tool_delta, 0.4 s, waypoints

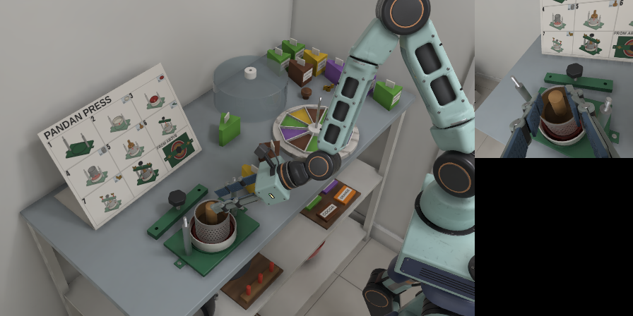R -38 936 832, -81 57 14, 16 -1 99, 41. Base. Camera 1941, 0 69 72, 100 0 0

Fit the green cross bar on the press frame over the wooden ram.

R532535518524498484539 B500500500
